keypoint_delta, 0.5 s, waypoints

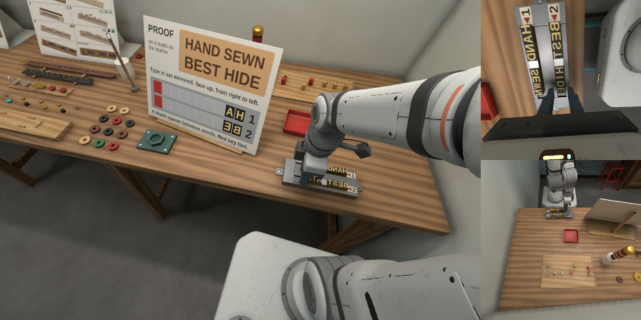R 174 492 288, 0 100 0, -23 0 -97, 26. Base. Camera 541, 0 83 56, 100 0 0

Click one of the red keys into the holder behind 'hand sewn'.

R545483681475499499525500501 B500500500
